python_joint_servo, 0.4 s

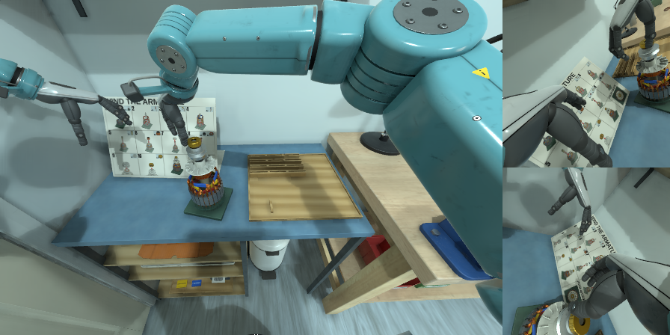R joints 127 2 -102 72 92 -61 47, 581 83 1076, 0 0 -100, 90 44 0, 46, tips 19 17 125, 21 77 125, 4 77 125. L joints 104 34 -63 39 102 -83 -39, 666 290 1067, -5 -14 -99, -68 73 -7, 96, tips 15 12 123, 21 -106 124, 4 -106 125. Torso joints 241. Base. Head -12 42. Camera 177 -17 1302, 73 -15 -67, -21 -98 0
right.servo_j([2.211, 0.034, -1.787, 1.250, 1.609, -1.066, 0.829])
right.gripper.move(0.046)
right.move_thumb(0.019, 0.017, 0.125)
right.move_index(0.021, 0.077, 0.125)
right.move_middle(0.004, 0.077, 0.125)
left.servo_j([1.814, 0.587, -1.108, 0.677, 1.774, -1.456, -0.673])
left.gripper.move(0.096)
left.move_thumb(0.015, 0.012, 0.123)
left.move_index(0.021, -0.106, 0.124)
left.move_middle(0.004, -0.106, 0.125)
torso.move(0.241)
base.move(0.000, 0.000, 0.000)
head.move(-0.209, 0.734)

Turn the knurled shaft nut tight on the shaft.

right.servo_j([2.184, 0.074, -1.779, 1.217, 1.607, -1.060, 0.753])
right.gripper.move(0.043)
right.move_thumb(0.013, 0.019, 0.124)
left.servo_j([1.814, 0.589, -1.108, 0.682, 1.774, -1.456, -0.670])
